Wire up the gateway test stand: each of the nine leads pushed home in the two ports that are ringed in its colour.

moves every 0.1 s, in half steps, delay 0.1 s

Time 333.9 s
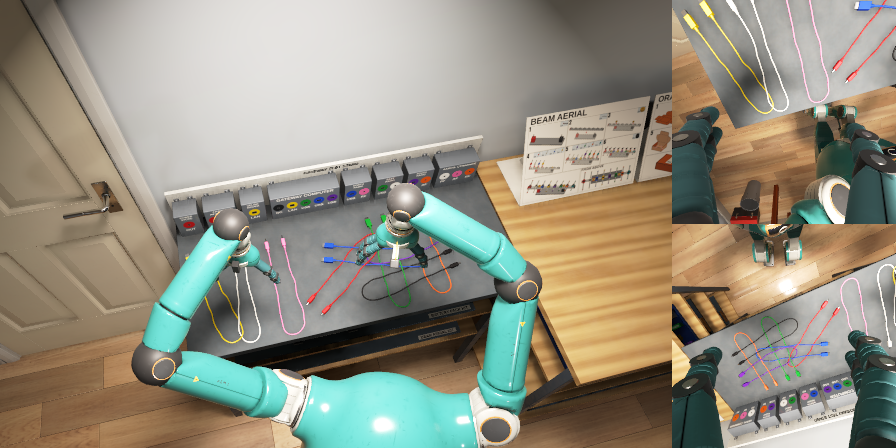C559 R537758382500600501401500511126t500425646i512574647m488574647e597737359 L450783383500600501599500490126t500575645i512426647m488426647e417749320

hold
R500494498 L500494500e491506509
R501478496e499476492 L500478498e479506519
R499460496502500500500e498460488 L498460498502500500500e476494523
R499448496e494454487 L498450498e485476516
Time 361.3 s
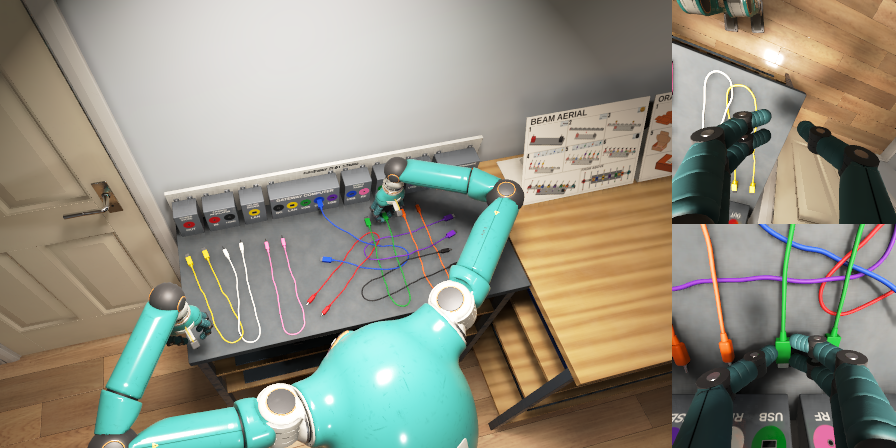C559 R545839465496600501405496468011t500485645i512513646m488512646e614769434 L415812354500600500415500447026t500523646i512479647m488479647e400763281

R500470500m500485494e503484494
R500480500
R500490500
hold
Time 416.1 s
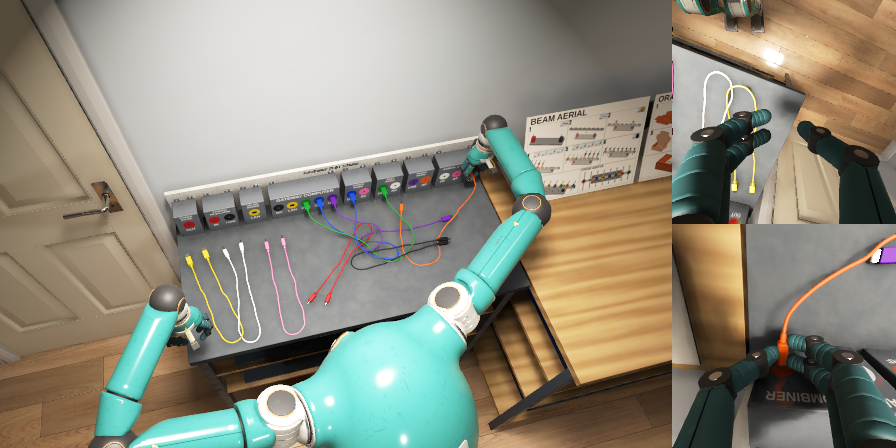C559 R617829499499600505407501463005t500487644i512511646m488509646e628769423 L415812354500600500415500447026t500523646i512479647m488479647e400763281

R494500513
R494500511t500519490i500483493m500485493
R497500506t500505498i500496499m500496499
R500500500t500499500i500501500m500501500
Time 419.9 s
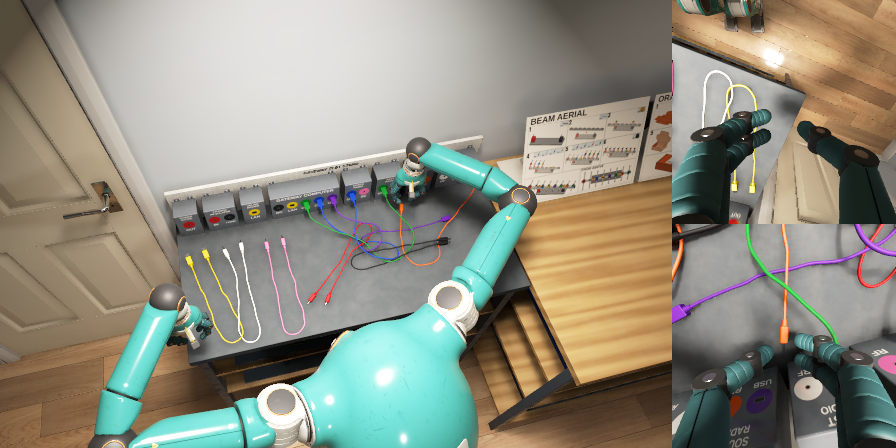C559 R561832476497600503400497501021t500480645i512519647m488518647e621770429 L415812354500600500415500447026t500523646i512479647m488479647e400763281

R500544500
R500530500
R500520500
hold
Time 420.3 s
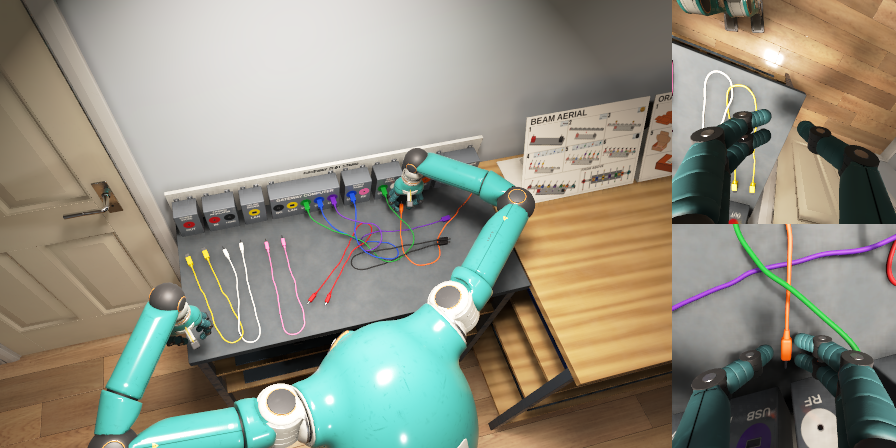C559 R561842476497600503400497502021t500480645i512519647m488518647e621772430 L415812354500600500415500447026t500523646i512479647m488479647e400763281

R500504500
Ri500500499
hold
Rt500504500i500495500m500496500
R498504500t500505500i500496500m500495500
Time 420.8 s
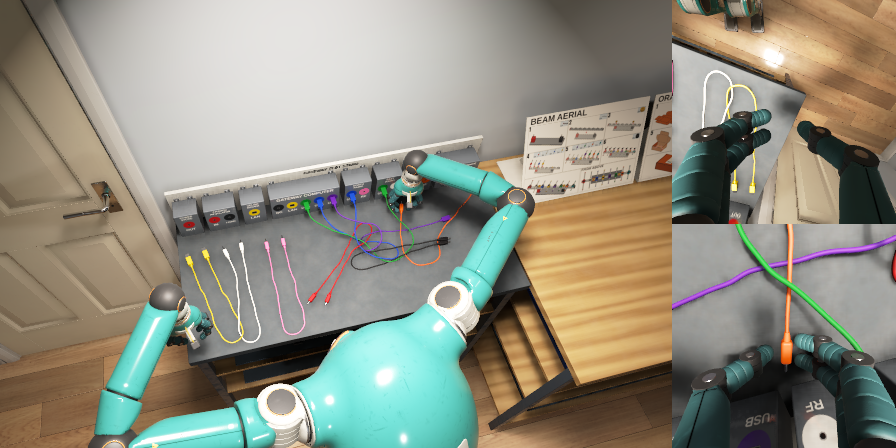C559 R561843476496600503400496502021t500480645i512518646m488518647e621773430 L415812354500600500415500447026t500523646i512479647m488479647e400763281

R496506497i500496500m500495500
R498506498498498500500t500505500i500495500m500495500
Rt500505500i500495500m500495500
R498506500500500500500i500495500m500495500
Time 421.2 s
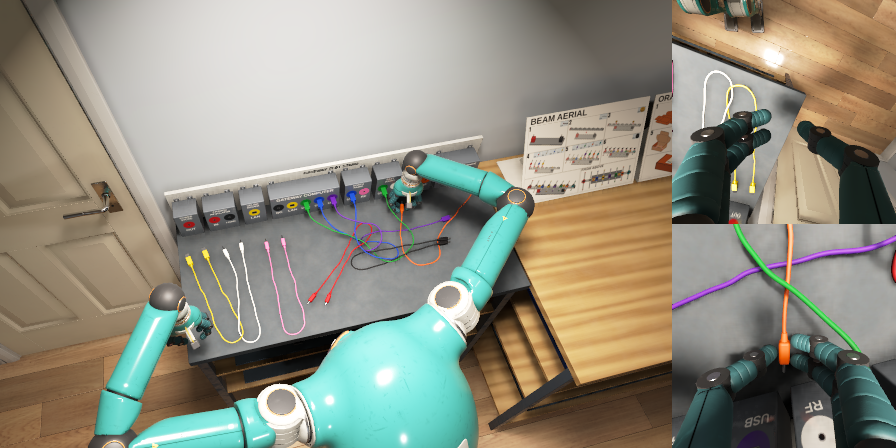C559 R560843476497600503400497501012t500485645i512514647m488513647e621773430 L415812354500600500415500447026t500523646i512479647m488479647e400763281

Rt500501500i500499500m500499500
R496500499t500509496i500493497m500493497
R498492500t500517492i500487494m500487494
R500476500t500522489i500482492m500483492
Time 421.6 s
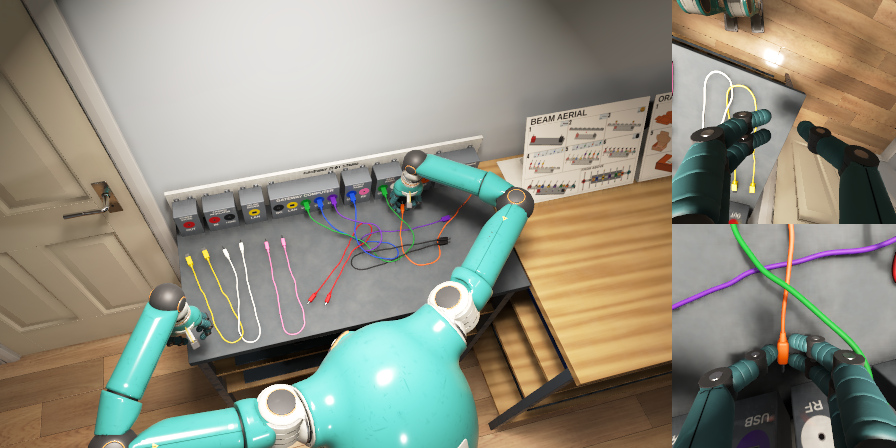C559 R560843475497600503400497501009t500486646i512512647m488511647e621773430 L415812354500600500415500447026t500523646i512479647m488479647e400763281

R500464500
R500460500i500483493
R500462502e498486498
R500470500e498486498
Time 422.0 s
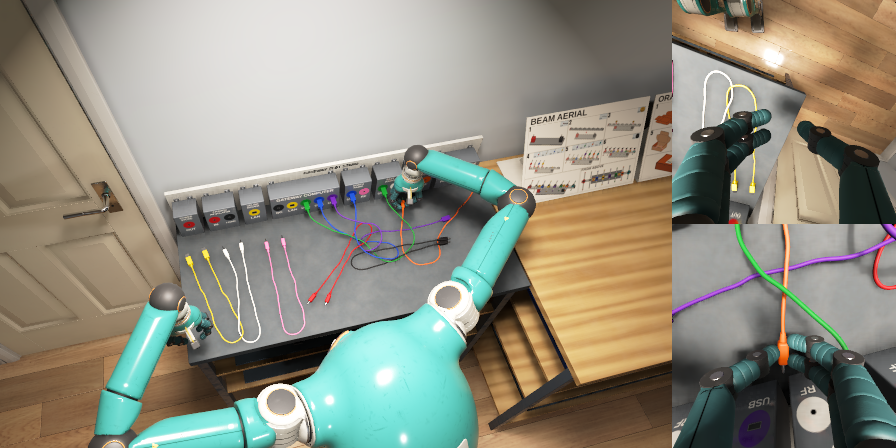C559 R560836475497600503400497501006t500487645i512511646m488510646e621771430 L415812354500600500415500447026t500523646i512479647m488479647e400763281

R498480500
R500492500
hold
R500500500
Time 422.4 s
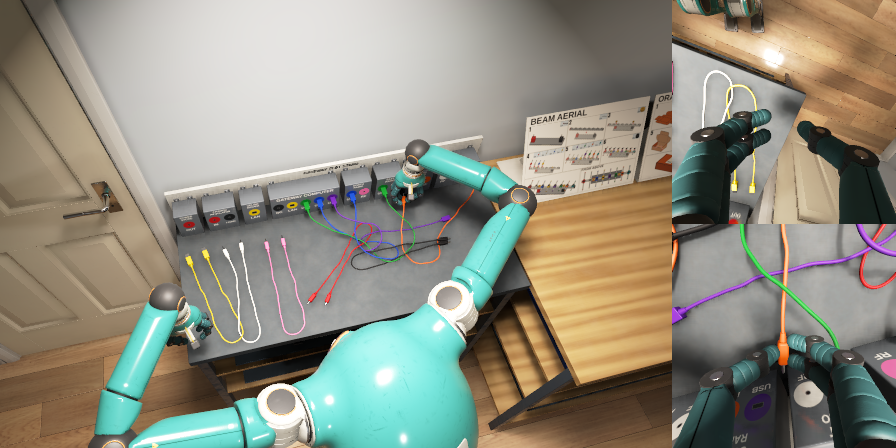C559 R560832475497600503400497501006t500487645i512511647m488510646e621769429 L415812354500600500415500447026t500523646i512479647m488479647e400763281

hold
R500498500
R503492496
R505484491500498500500
R511470483500494500500
R518458478500490500500
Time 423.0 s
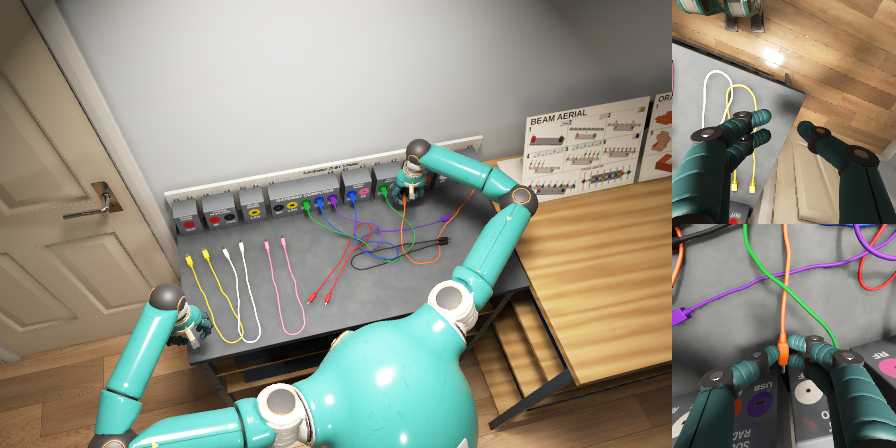C559 R561830475497600503400497501006t500487645i512511647m488510646e622769428 L415812354500600500415500447026t500523646i512479647m488479647e400763281

R531446472502486500500
R542444474504482499500
R562462491504478499500
R577490514502476498500
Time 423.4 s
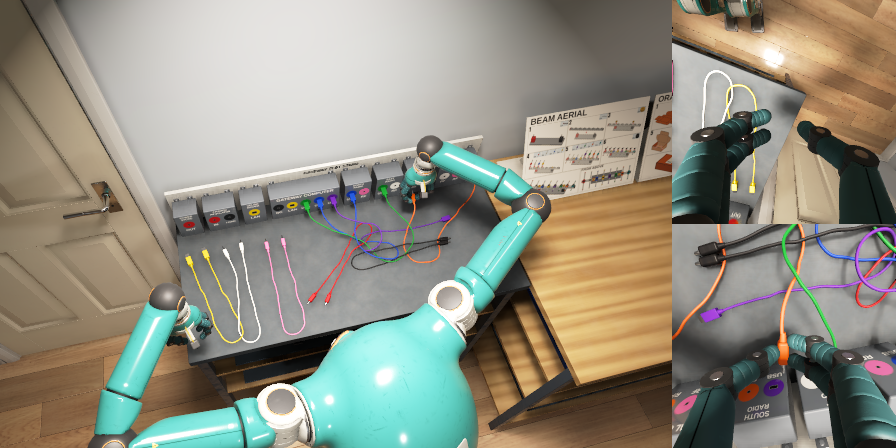C559 R567819469497600505400497491006t500487645i512511647m488510646e628764422 L415812354500600500415500447026t500523646i512479647m488479647e400763281

R565522536503478496500
R541546551503480496500
R521550550502486498500
R510542542502494498500
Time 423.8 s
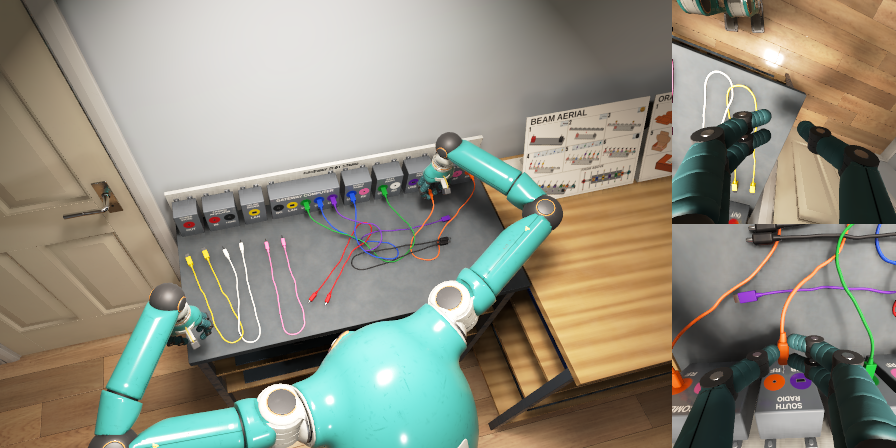C559 R580822476498600506403500474006t500487645i512511647m488510646e632764418 L415812354500600500415500447026t500523646i512479647m488479647e400763281

R506528529502498498500
R501518518
R501510508
hold
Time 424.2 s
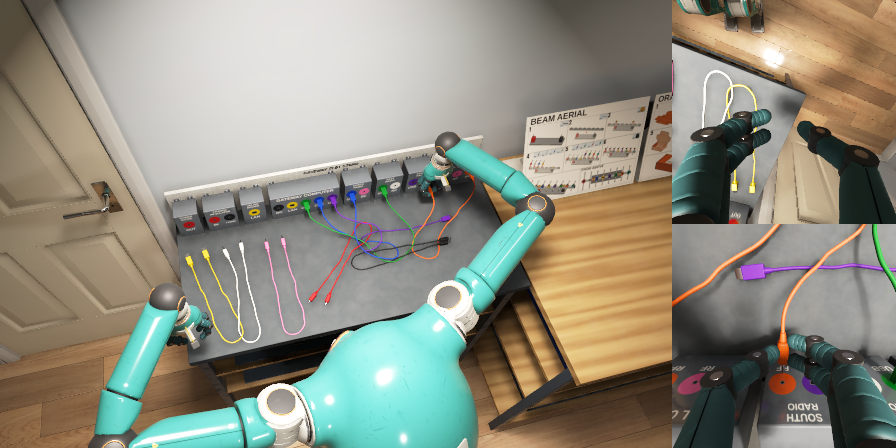C559 R582829483498600507404501471006t500487645i512511647m488510646e629766422 L415812354500600500415500447026t500523646i512479647m488479647e400763281

hold
hold
R499498504
R499498508502500500500
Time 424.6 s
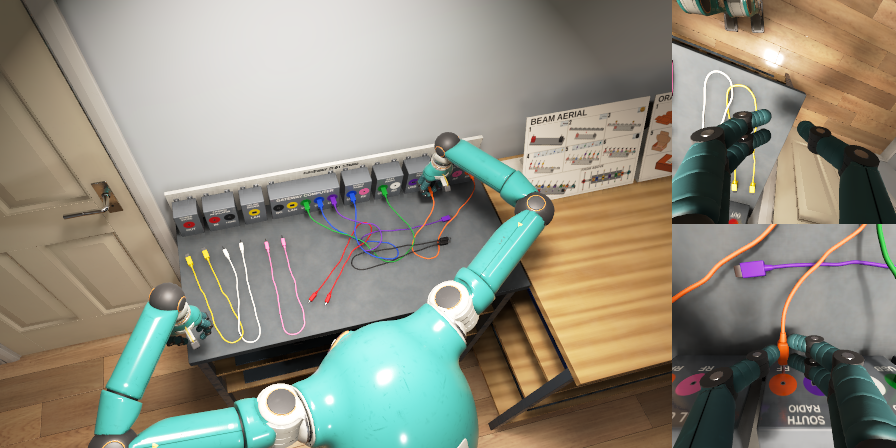C559 R582829483499600507404501471006t500487645i512511647m488510646e629766422 L415812354500600500415500447026t500523646i512479647m488479647e400763281

R496500512
R496500512
R498500512
R498498512
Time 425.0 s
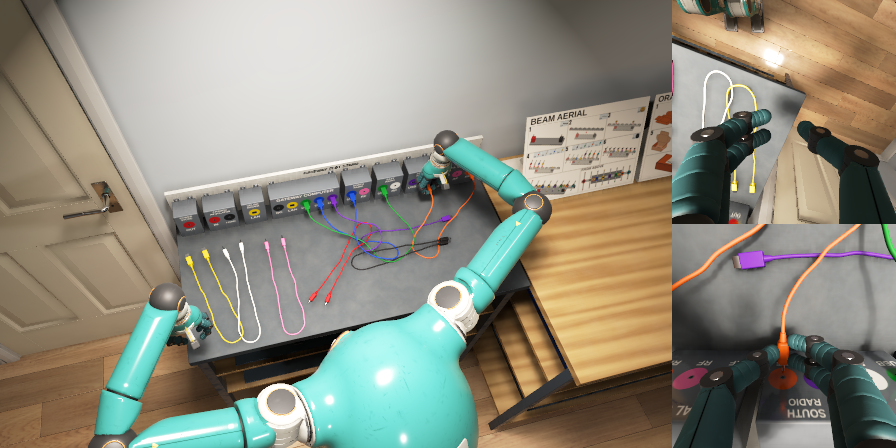C559 R581829486498600508404501471006t500487645i512511647m488510646e628767423 L415812354500600500415500447026t500523646i512479647m488479647e400763281

R496500514
R496500516
R498500514
R498498512
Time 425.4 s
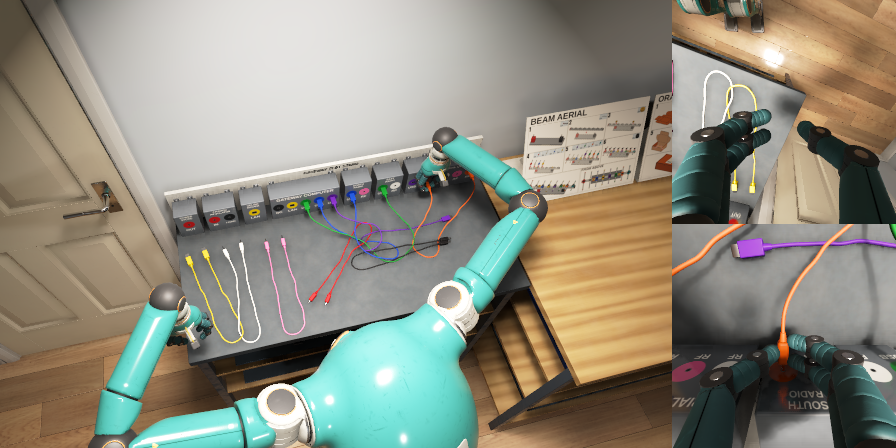C559 R581829488498600507404501471006t500487645i512511647m488510646e626768425 L415812354500600500415500447026t500523646i512479647m488479647e400763281

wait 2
R499500504
hold
Rt500524487i500481490m500481491
R497500508t500529483i500476488m500477488
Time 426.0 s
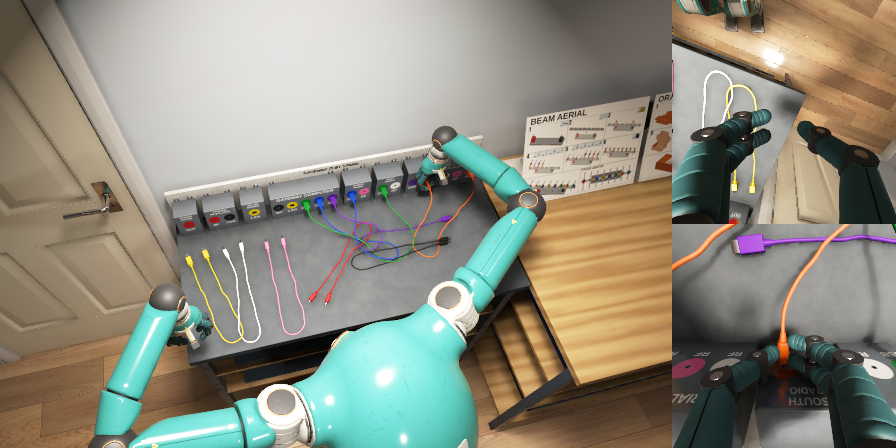C559 R580829489498600507404501471006t500487645i512511647m488510646e626768426 L415812354500600500415500447026t500523646i512479647m488479647e400763281

R496500512t500530482i500475487m500476487
R496500514
R496500516
hold
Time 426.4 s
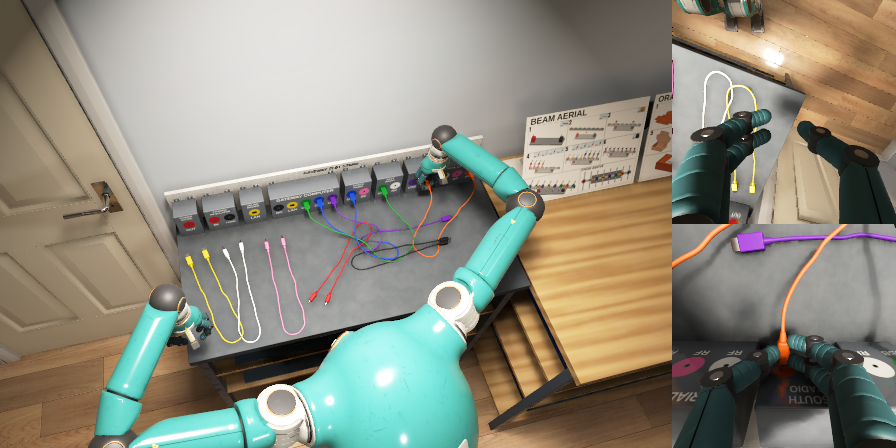C559 R580829490499600507404501471006t500488645i512511646m488510646e625769426 L415812354500600500415500447026t500523646i512479647m488479647e400763281

hold
hold
hold
R499500504t500516493i500487495m500487495
R500500500t500501500i500499500m500499500
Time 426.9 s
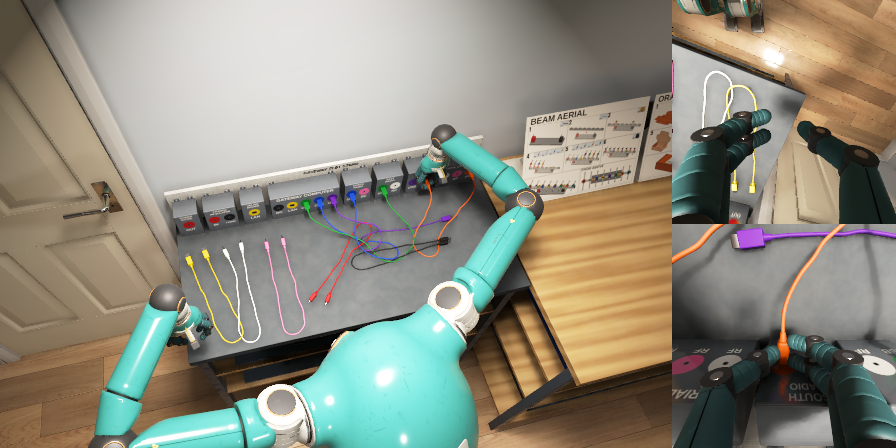C559 R580829490499600507404501471006t500488645i512511646m488510646e624769427 L415812354500600500415500447026t500523646i512479647m488479647e400763281

Rt500499500i500501500m500501500
R500500500500498502500t500498500i500503500m500503500
R502502498495494505500t500497499i500503499m500503499
R505504497491492507500
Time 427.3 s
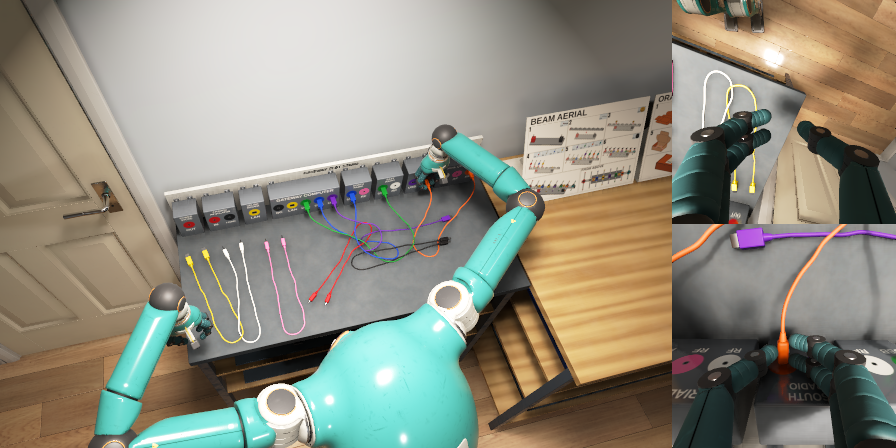C559 R580829490497600507405500470011t500485645i512514647m488512647e625769426 L415812354500600500415500447026t500523646i512479647m488479647e400763281

R505504497491494505500m500502500
Ri500502500m500503500
Rt500499501
Rt500502501i500497500m500496500
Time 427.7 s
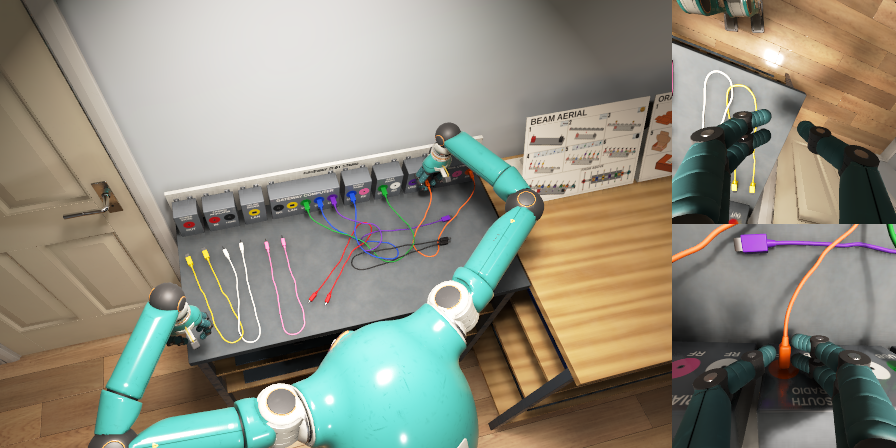C559 R581830489494600502406495466015t500483644i512516646m488515646e625769426 L415812354500600500415500447026t500523646i512479647m488479647e400763281

Rt500503501m500496500
Rt500504500i500496500m500496500
Rt500505500i500496500
Rt500505500i500496500m500501500
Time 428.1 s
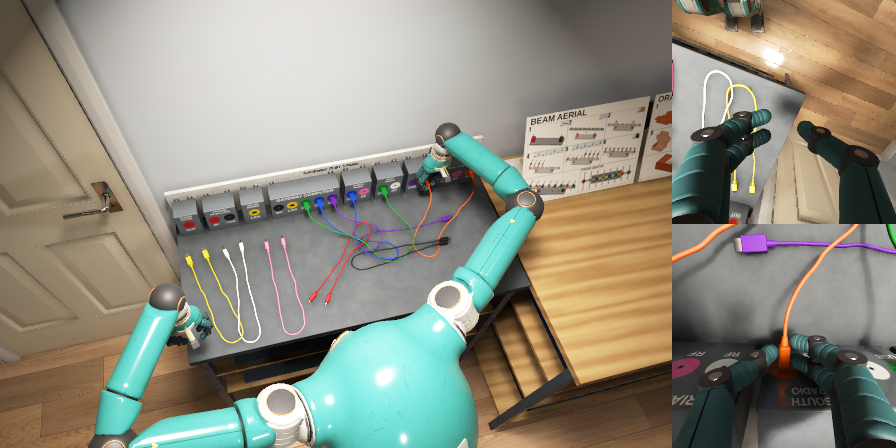C559 R581830489494600502406495466010t500486645i512513646m488513647e625769426 L415812354500600500415500447026t500523646i512479647m488479647e400763281

R500500500t500504498i500497499m500497499
Rt500514493i500490495m500488495
Rt500522487i500482491m500480491
Rt500524486i500480490m500479490
Rt500524486
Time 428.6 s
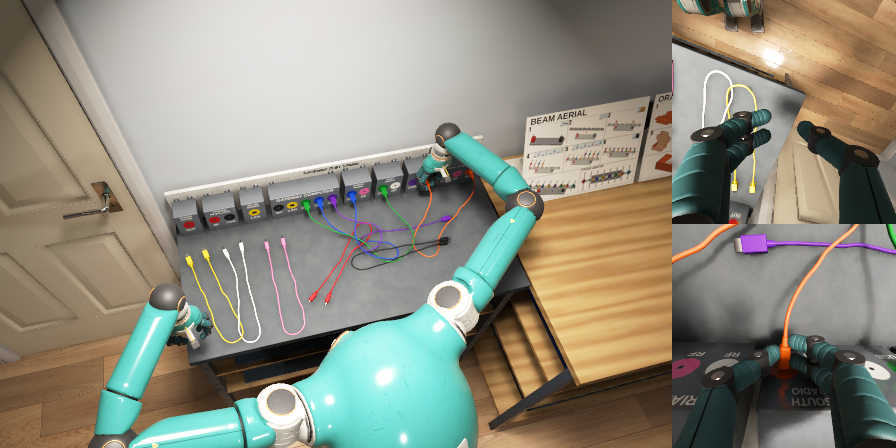C559 R581830489494600502406495466006t500489645i512511646m488511646e625769426 L415812354500600500415500447026t500523646i512479647m488479647e400763281

Ri500481491
R501500506
R502500512
R502498514
R501498516e493496503
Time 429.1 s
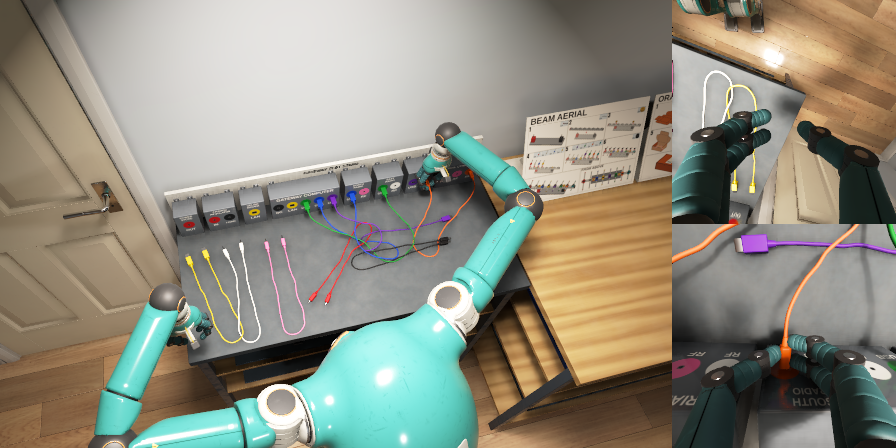C559 R581830490494600502406495466005t500489644i512511646m488511646e624770427 L415812354500600500415500447026t500523646i512479647m488479647e400763281

hold
hold
hold
R501500508t500523487
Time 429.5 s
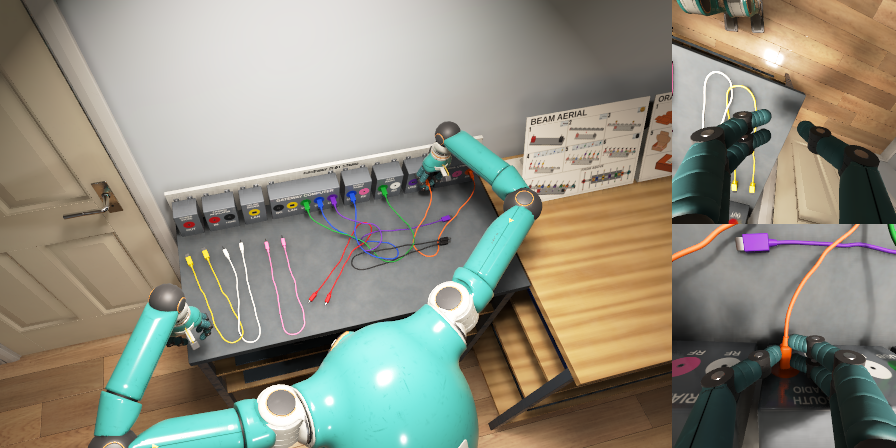C559 R581830490494600501406495466005t500490644i512511646m488512646e624769427 L415812354500600500415500447026t500523646i512479647m488479647e400763281

R499498504t500516492i500487494m500486494
R500498502t500502498i500498498m500498498
R500500502t500492501i500506500m500506500
R500500502t500491502i500507501m500507501
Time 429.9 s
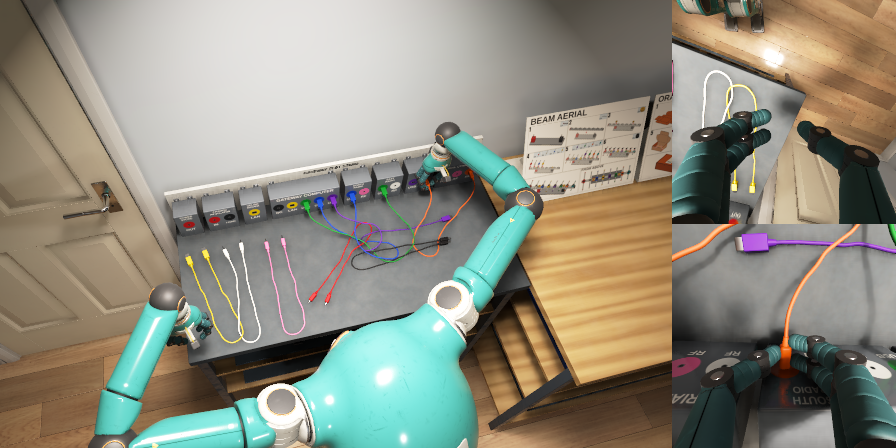C559 R581830490494600502406495466007t500488644i512512646m488513646e624769427 L415812354500600500415500447026t500523646i512479647m488479647e400763281

R500498500t500491502i500507502m500507501
R501490494t500496501i500504501m500503501
R502478488t500499500i500501500
R507462479
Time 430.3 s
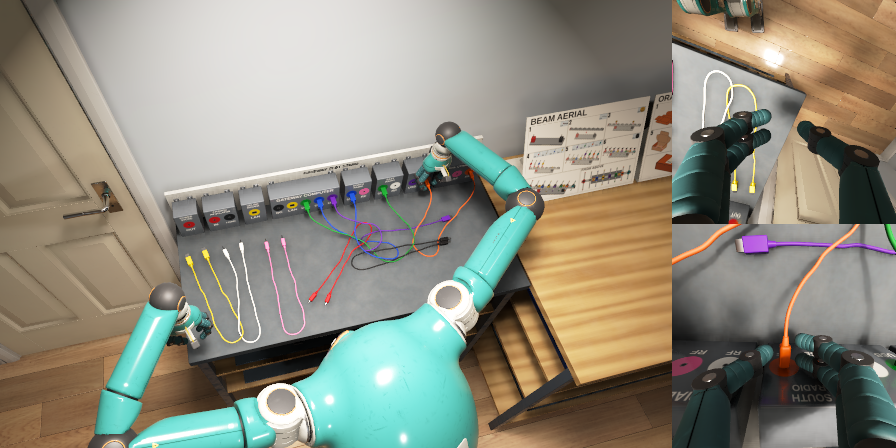C559 R581828489494600502406495466022t500480646i512519647m488519647e625768426 L415812354500600500415500447026t500523646i512479647m488479647e400763281

R513452470500506500500t500498500i500501500m500501500
R519454467500534500500
R526464466498562500500t500499500
R530474466498576498500i500501500
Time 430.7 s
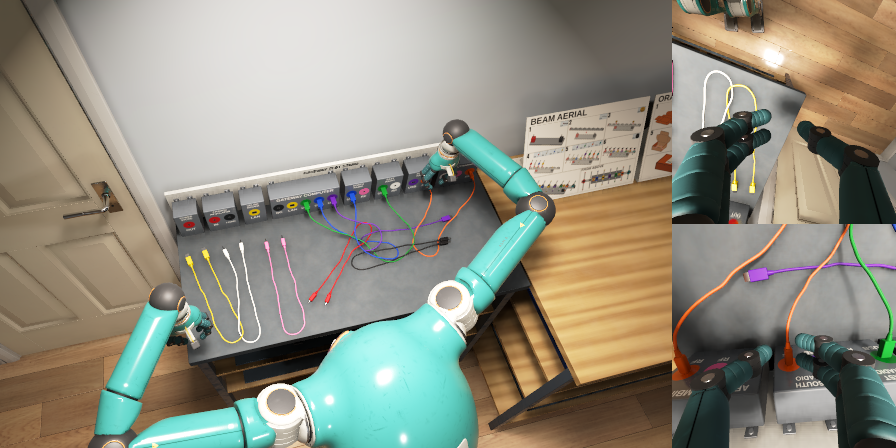C559 R584819483495600504402496483024t500478646i512520647m488520647e629765421 L415812354500600500415500447026t500523646i512479647m488479647e400763281

R533484469498584498500
R535490471498586500500
R535494473498586500500
R535498473498584498500
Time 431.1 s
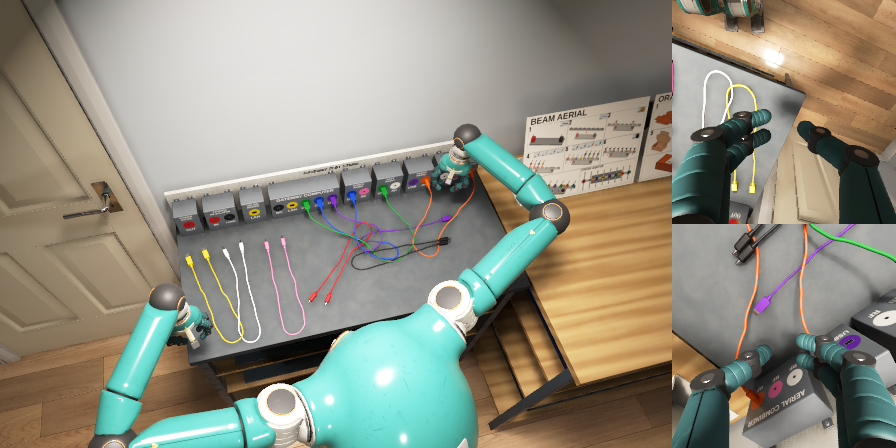C559 R592815476498600505410496544025t500479646i512520647m488520647e635762414 L415812354500600500415500447026t500523646i512479647m488479647e400763281

R536502475498578498500
R534504477498566500500
R529504480498552500500e514498478
R523504485500536498500
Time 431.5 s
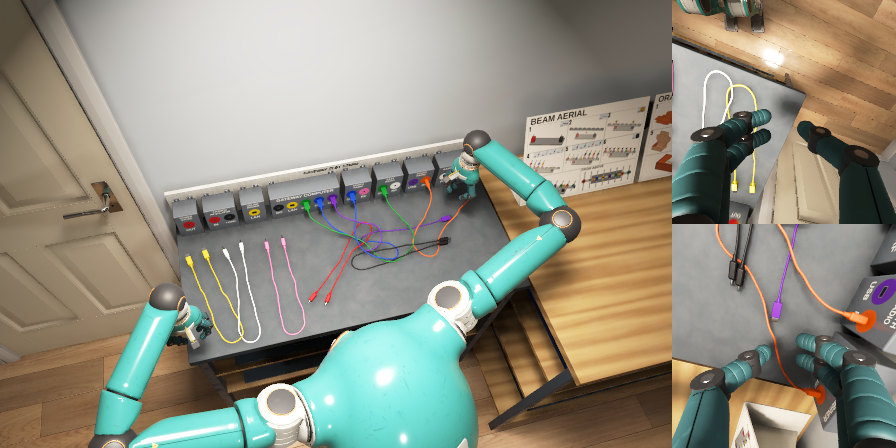C559 R599816471501600504446497584025t500479646i512520647m488520647e639759407 L415812354500600500415500447026t500523646i512479647m488479647e400763281

R513502492500522498500
R507502495
hold
hold
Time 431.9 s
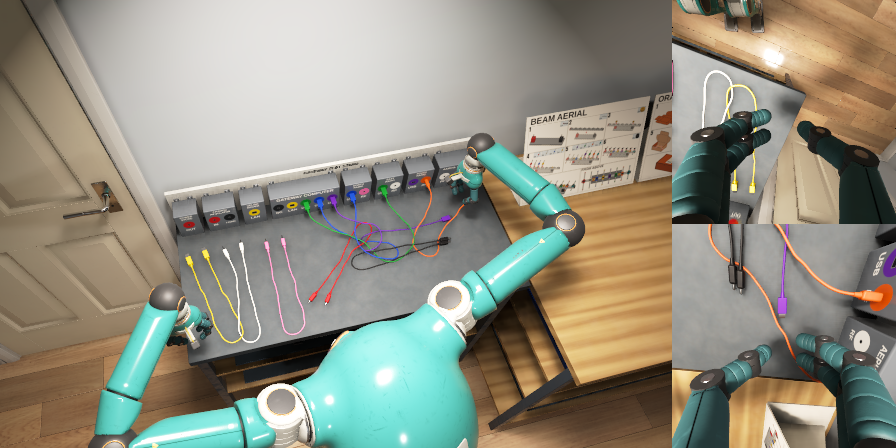C559 R602816469503600504459497591025t500479646i512520647m488520647e641759404 L415812354500600500415500447026t500523646i512479647m488479647e400763281

hold
R494504501
R488508502500500502500
R479516505
R473520506
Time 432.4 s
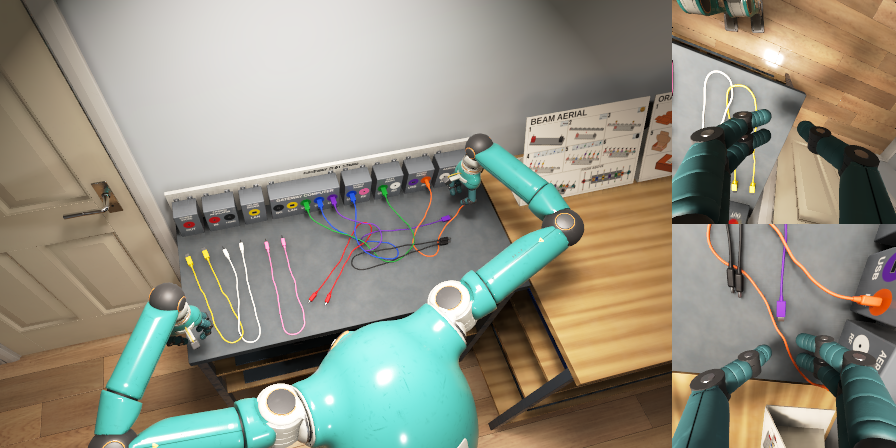C559 R600818469502600504459497591025t500479646i512520647m488520647e640759405 L415812354500600500415500447026t500523646i512479647m488479647e400763281

R471524506
R473528504500498500500
R483534503502498502500
R494538501
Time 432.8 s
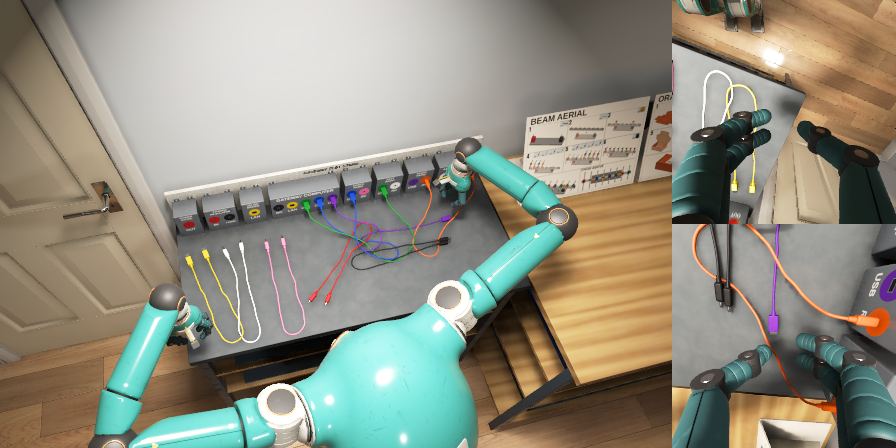C559 R594823470502600504458497591025t500479646i512520647m488520647e638760409 L415812354500600500415500447026t500523646i512479647m488479647e400763281

R500540500
R500540500500498502500
R500540498
R500540498500500500500
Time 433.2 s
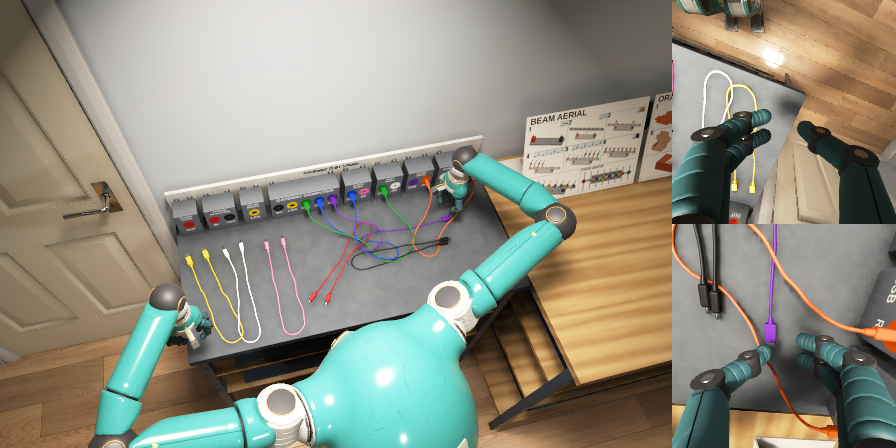C559 R594832470500600504457496590025t500479646i512520647m488520647e638761410 L415812354500600500415500447026t500523646i512479647m488479647e400763281

R503538496
R504536490
R507528483
R510518477
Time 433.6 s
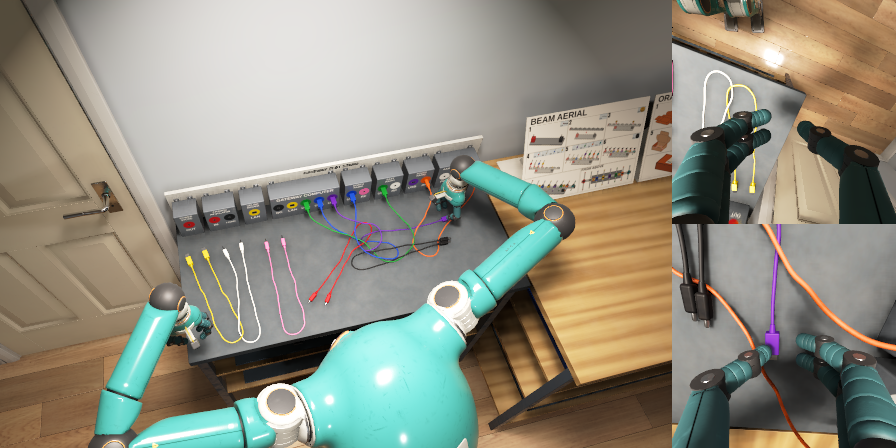C559 R594840469500600504457496590025t500479646i512520647m488520647e638762410 L415812354500600500415500447026t500523646i512479647m488479647e400763281

R507514483
R503514492
R500510500
Rt500499500
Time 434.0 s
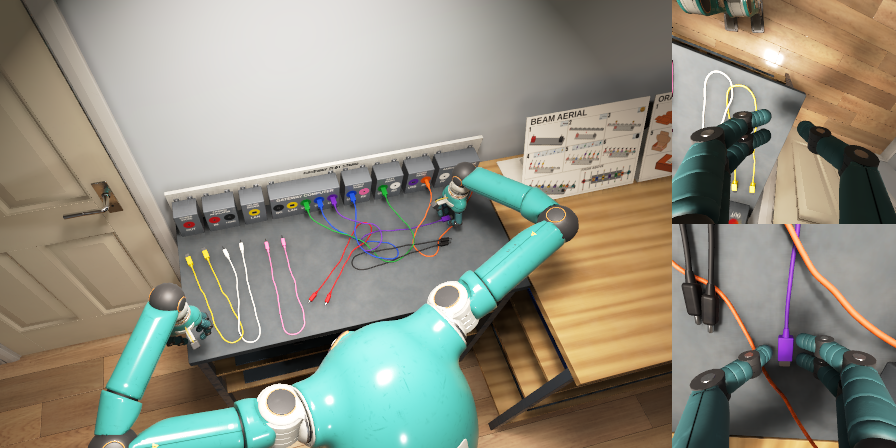C559 R596843466500600504457496590024t500479645i512520647m488520647e639761408 L415812354500600500415500447026t500523646i512479647m488479647e400763281

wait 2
Rt500498501
hold
R498506500t500507501i500495500m500494500
R496508499t500506501
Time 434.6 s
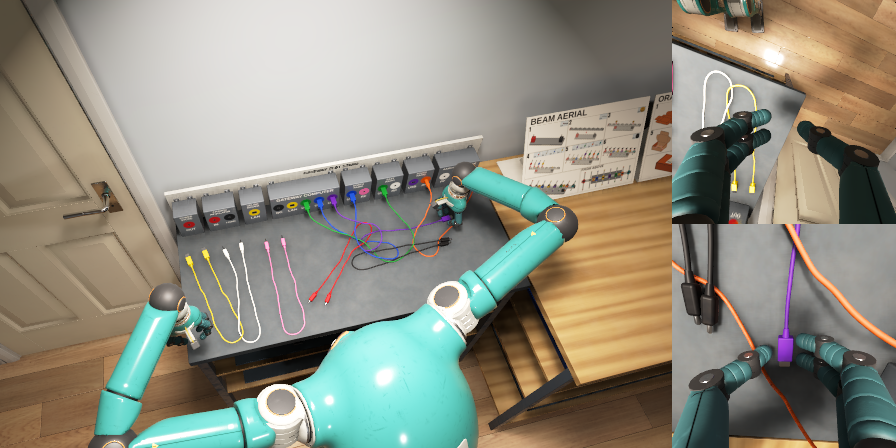C559 R596843466500600504457497590024t500479645i512520647m488520647e639761409 L415812354500600500415500447026t500523646i512479647m488479647e400763281

R496510501t500504501i500495500m500494500
Rt500505500i500495500m500495500
Rt500505499i500497499m500496499
Rt500514495i500491496m500490496
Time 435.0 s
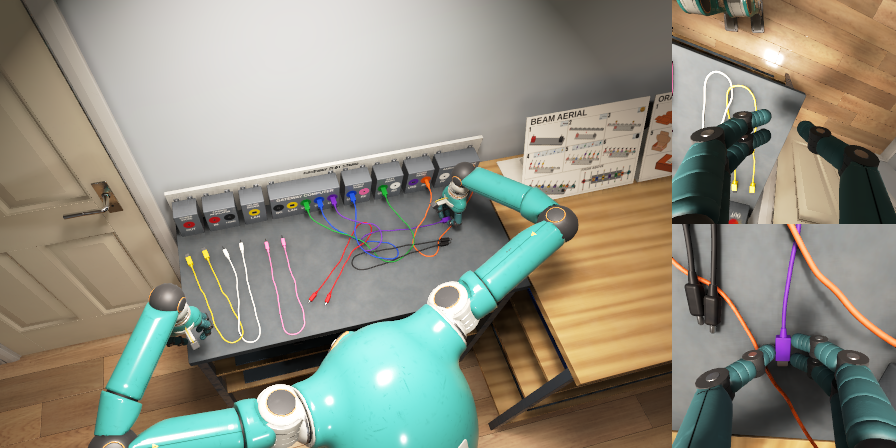C559 R596843466501600504457497590014t500483646i512515647m488513647e638761409 L415812354500600500415500447026t500523646i512479647m488479647e400763281

R495508503t500521490i500485493m500485493
R495500503t500523489i500484493m500484492
R497486504m500484493
R498470502t500521490
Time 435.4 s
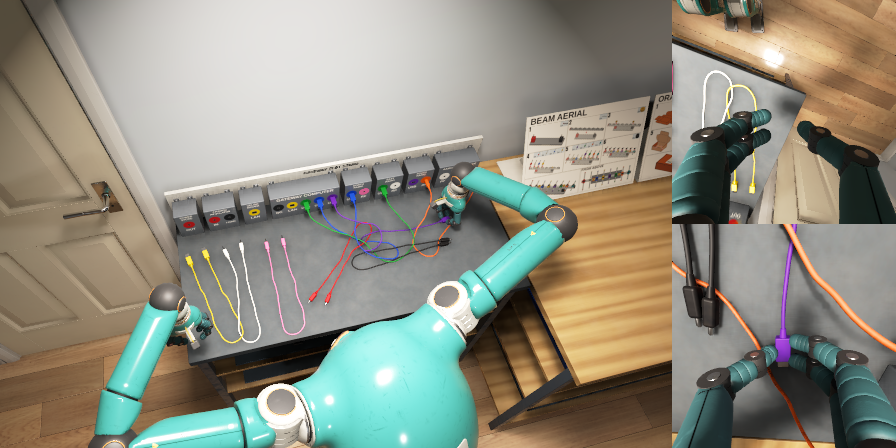C559 R595843466501600504457497590010t500485645i512513646m488512646e638761409 L415812354500600500415500447026t500523646i512479647m488479647e400763281

R500460500
R500460500
R500466502
R500474502
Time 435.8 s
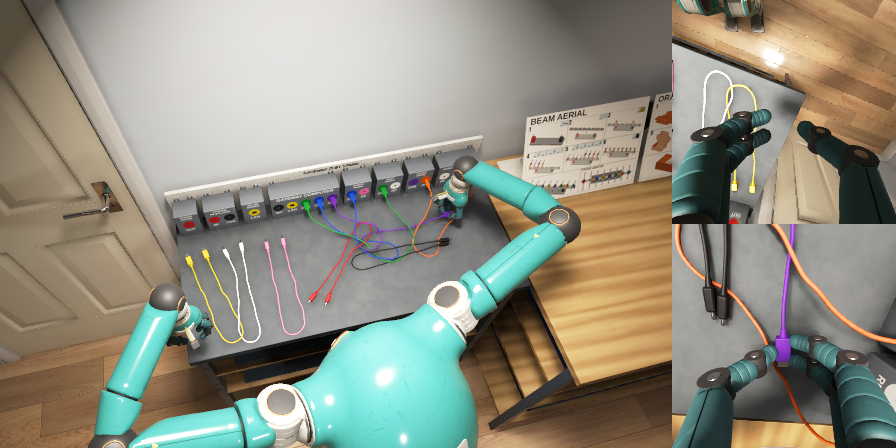C559 R595835466500600504457496590010t500485645i512513646m488512646e639760407 L415812354500600500415500447026t500523646i512479647m488479647e400763281

R500484500
hold
hold
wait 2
R498492502500496500500
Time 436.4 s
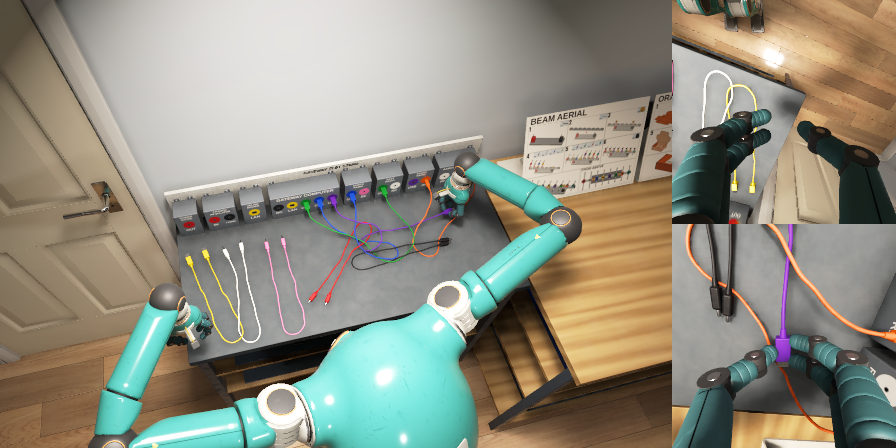C559 R595832466500600504457496590010t500485645i512513646m488512646e639759406 L415812354500600500415500447026t500523646i512479647m488479647e400763281

R496482501500492500500
R493472503500484500500
R491466503500472500500
R485458506500458500500
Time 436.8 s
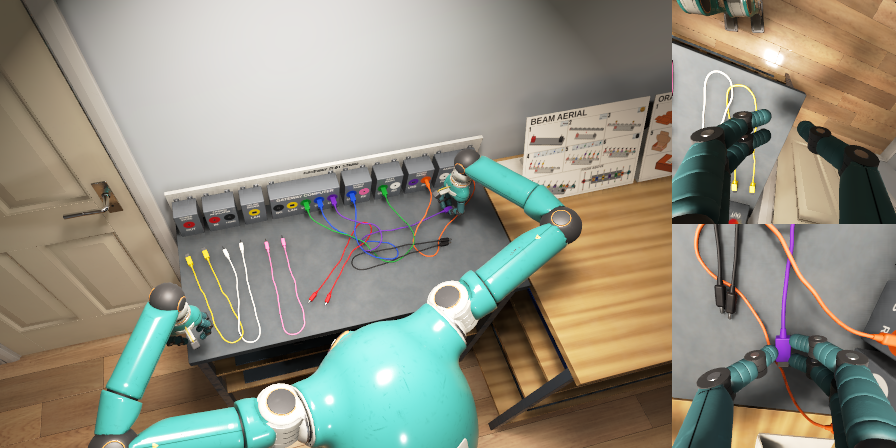C559 R594828466500600504451496587010t500485645i512513646m488512646e639759406 L415812354500600500415500447026t500523646i512479647m488479647e400763281

R479454507500446500500
R472456510500436502500
R464462513500432502500
R457478516500430500500
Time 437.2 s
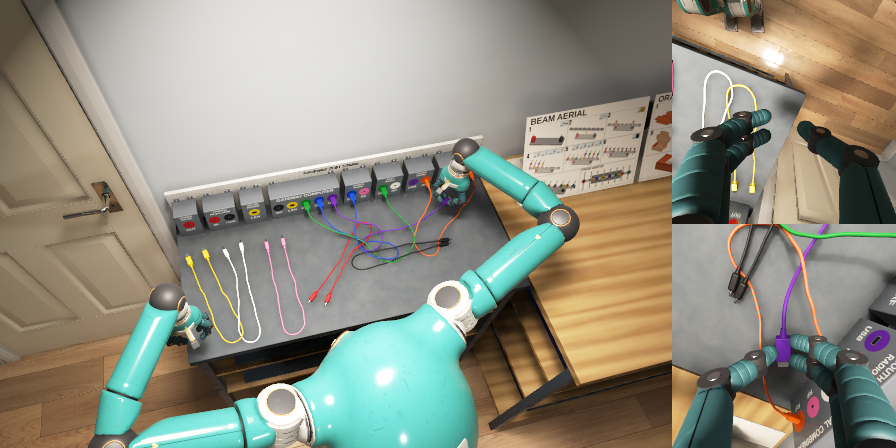C559 R590819468498600504422496562010t500485645i512513646m488512646e638760408 L415812354500600500415500447026t500523646i512479647m488479647e400763281

R453496519500428500500
R454514525500428500500
R459524530502430500500
R467532531502436500500e470514536
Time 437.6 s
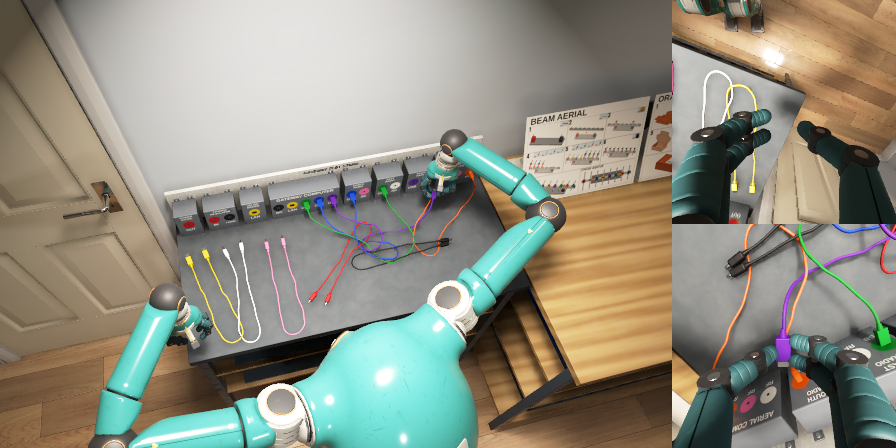C559 R580817472497600503401497513010t500485645i512513646m488512646e633763417 L415812354500600500415500447026t500523646i512479647m488479647e400763281

R472536534500444500500e470512534
R475536533500460500500
R482536527500476500500
R486528522502488500500
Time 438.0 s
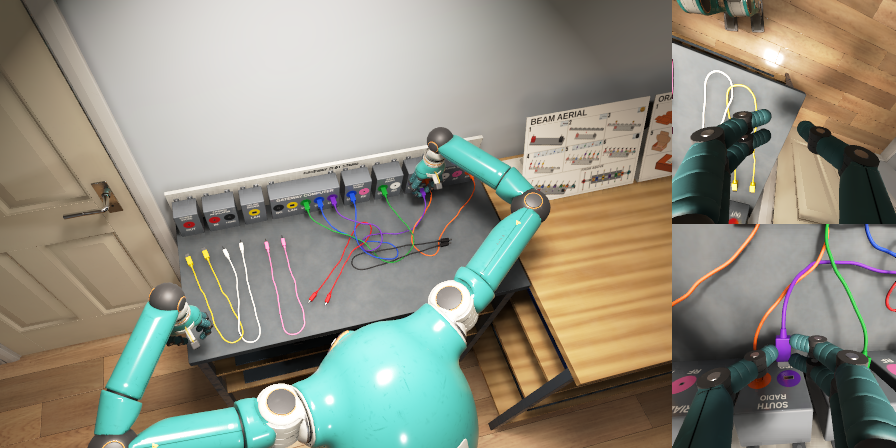C559 R573824479496600501404497473010t500485645i512513646m488512646e626766424 L415811354500600500415500447026t500523646i512479647m488479647e400763281

R492518515
R497508508
hold
R500500500
